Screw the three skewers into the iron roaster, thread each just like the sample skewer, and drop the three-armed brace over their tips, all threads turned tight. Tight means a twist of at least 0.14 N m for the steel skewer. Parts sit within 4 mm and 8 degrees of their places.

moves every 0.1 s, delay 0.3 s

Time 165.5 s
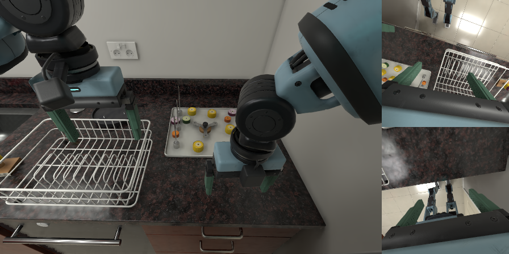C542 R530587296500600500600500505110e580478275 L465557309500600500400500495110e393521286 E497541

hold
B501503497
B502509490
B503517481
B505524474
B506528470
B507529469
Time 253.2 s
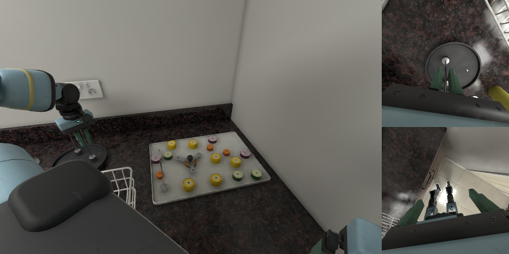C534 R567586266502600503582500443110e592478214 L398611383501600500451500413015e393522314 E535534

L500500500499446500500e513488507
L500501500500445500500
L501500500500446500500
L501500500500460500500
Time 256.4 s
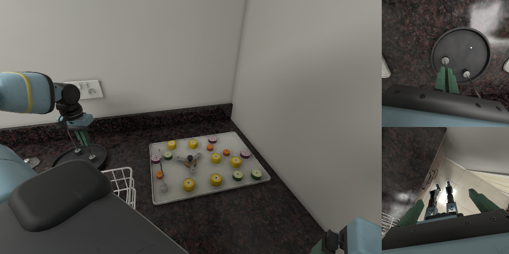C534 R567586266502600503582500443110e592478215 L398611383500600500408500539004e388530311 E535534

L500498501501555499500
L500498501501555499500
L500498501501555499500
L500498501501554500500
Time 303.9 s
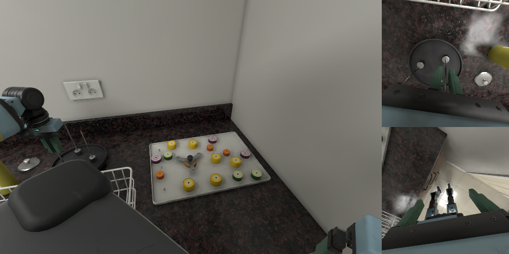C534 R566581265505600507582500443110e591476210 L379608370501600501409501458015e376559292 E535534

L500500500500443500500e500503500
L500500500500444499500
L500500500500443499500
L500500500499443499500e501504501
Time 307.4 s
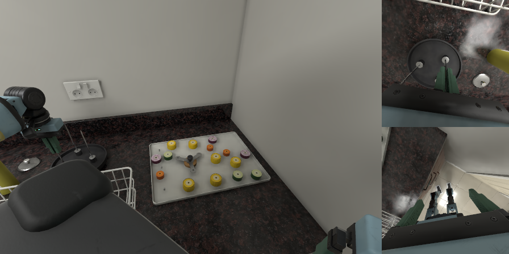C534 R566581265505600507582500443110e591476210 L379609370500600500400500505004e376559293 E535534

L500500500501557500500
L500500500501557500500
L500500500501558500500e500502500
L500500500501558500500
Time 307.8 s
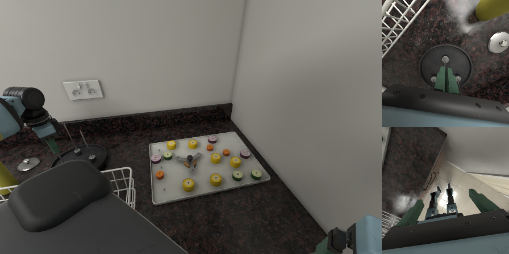C534 R566581265505600507582500443110e591476210 L379609370500600500439500579004e375558292 E535534

L500500500501557500500
L500500500501557500500
L500500500501557500500e499501499
L500500500502558500500
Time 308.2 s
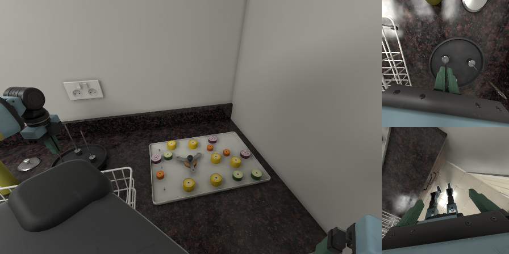C534 R566581265505600507582500443110e591476210 L379609370500600500532500595004e375557292 E535534

L500500501502558500500
L500500501502544500500
L500500501501521499500
hold
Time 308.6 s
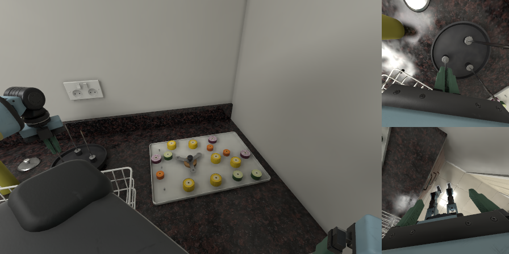C534 R566581265505600507582500443110e591476210 L379609370500600500593500536004e375557293 E535534

hold
L500500500501500499510
hold
hold
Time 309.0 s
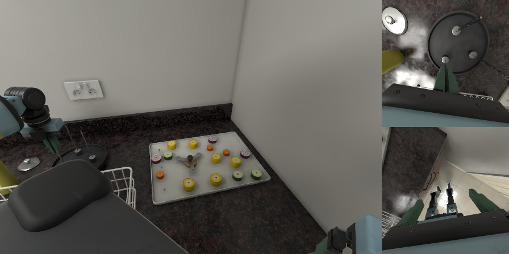C534 R566581265505600507582500443110e591476210 L379609370500600500598500518004e375556293 E535534

hold
L500500500500496500500e500504500
L500500500500476500500e500504500
L500500500500454500500
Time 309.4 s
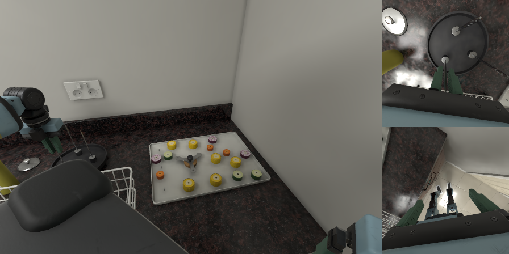C534 R566581265505600507582500443110e591476210 L379609370501600501598499518014e375556292 E535534

L500500500499444500500
L500500500499443499500e500503501
L500500500500443499500
L500500500500442500500
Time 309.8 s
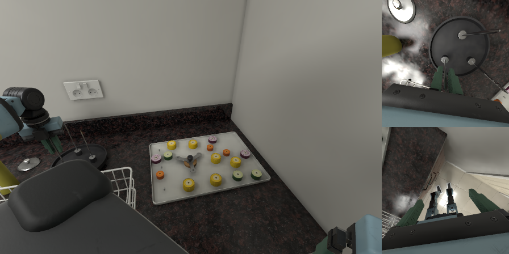C534 R566581265505600507582500443110e591476210 L379609370500600501573499569014e375557292 E535534

L500500500499442500500e500502501
L500500500499443499500
L500500500500443499500
L500500500500443500500e500502500
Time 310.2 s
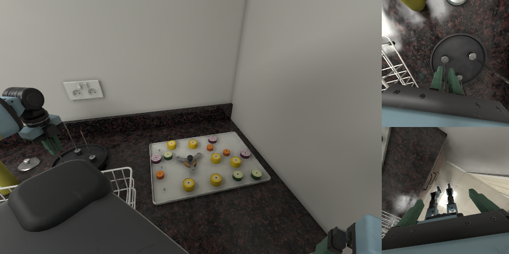C534 R566581265505600507582500443110e591476210 L379609370500600501505499600014e375558292 E535534

L500500500499443499500
L500500500499442499500e501504501
L500500500499442499500
L500500500500443499500
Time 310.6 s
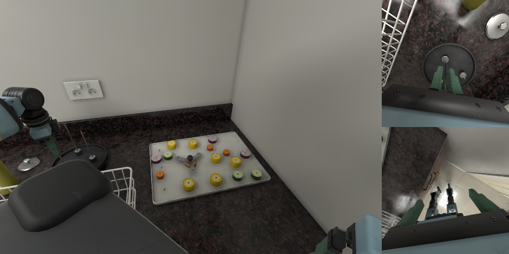C534 R566581265505600507582500443110e591476210 L379609370500600501420500561014e375559292 E535534

L500500500499443500500e500502500
L500500500499443500500
L500500500500442499500
L500500500500442499500e500503500
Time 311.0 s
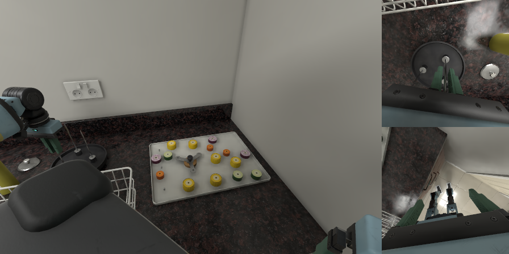C534 R566581265505600507582500443110e591476210 L379609370500600501402501478014e376560292 E535534

L500500500499443499500
L500500500499443499500
L500500500499443500500e500503500
L500499500500443500500
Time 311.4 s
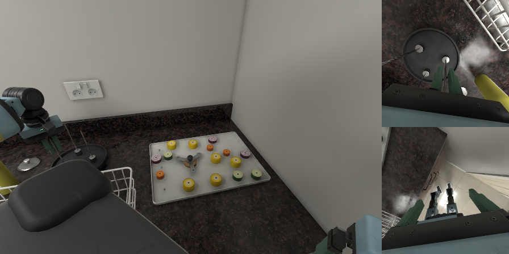C534 R566581265505600507582500443110e591476210 L379609370501600501454501411014e376560292 E535534

L500500500500443499500
L500500500499442499500e501504500
L500500500499442500500
L500500500499447500500
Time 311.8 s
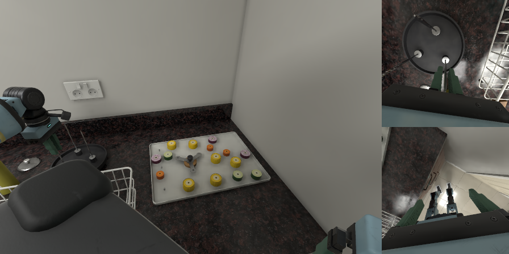C534 R566581265505600507582500443110e591476210 L379609370501600501538501407014e376561292 E535534

L500500500500467500500
hold
L500500500500498500500
hold
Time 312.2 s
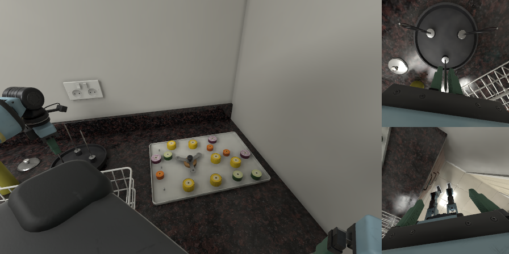C534 R566581265505600507582500443110e591476209 L379608370500600501589500455014e376561292 E535534

hold
L500500500500501500485
hold
L500500500500500500500
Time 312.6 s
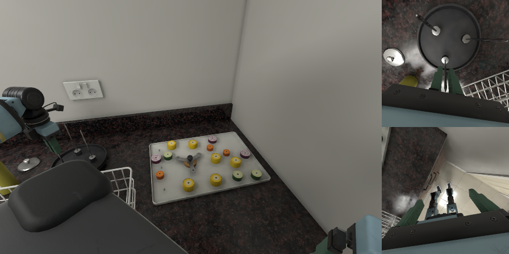C534 R566581265505600507582500443110e591476209 L379608370500600501590500457014e376561292 E535534

hold
L500500500500504500500
L500500500500524500500e500502500
L500500500500546500500
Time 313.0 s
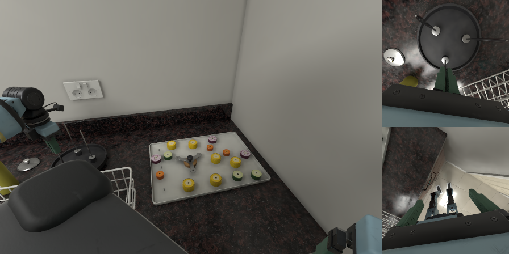C534 R566581265505600507582500443110e591476210 L379608370500600501590500456004e376561292 E535534

L500500500500555500500
L500500500501557500500e500500501
L500500500501557501500
L500500500501557501500
